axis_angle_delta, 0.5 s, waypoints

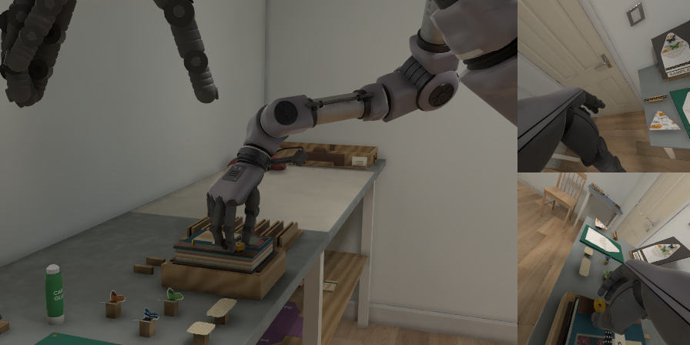R 344 -371 98, 1 -2 -100, 77 64 -1, 28, tips 15 25 125, 22 68 126, 5 68 125, -11 40 66, -27 38 59. L 526 210 393, 0 -1 -100, -100 0 0, 96, tips 15 12 123, 26 -105 124, 5 -106 125, -16 -106 122, -40 -102 103. Base. Camera 515 620 407, -20 -96 -18, -98 20 1

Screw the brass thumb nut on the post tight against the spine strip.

right position: -0.2 0.0 0.0; rotation: 0.01 0.01 1.00 52.6; thumb: 0.0 0.0 0.0; index: 0.0 0.0 0.0; middle: 0.0 0.1 0.0; ring: 0.0 0.0 0.0; little: 0.0 0.0 0.0
left position: 0.0 0.0 0.0
base: 0.0 -0.1 0.0
